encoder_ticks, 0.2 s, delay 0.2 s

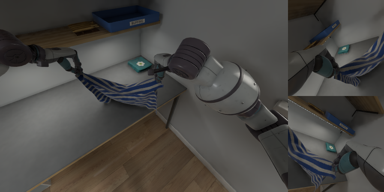R joints 65 37 -44 137 29 -100 54, 595 -71 1138, 23 4 -97, 96 15 23, 0, tips 23 48 155, 30 59 154, 10 60 154. L joints 51 73 -26 124 65 -58 24, 642 333 1138, 21 -8 -97, -91 34 -22, 0, tips 18 -51 154, 29 -58 153, 3 -61 155. Torso joints 521. Base. Head 0 49. Camera 163 0 1492, 66 0 -75, 0 -100 0
2790,2472,1544,3603,2381,912,2663,0,23,48,155,30,59,154,10,60,154,2625,2883,1747,3455,2783,1391,2319,0,18,-51,154,29,-58,153,3,-61,155,521,0,0,2048,2048,2602

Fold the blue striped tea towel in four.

2809,2488,1583,3620,2442,944,2617,0,27,91,134,28,36,142,7,47,147,2559,3020,1798,3512,2813,1487,2390,0,26,-91,134,28,-35,142,7,-49,148,521,0,0,2048,2048,2601
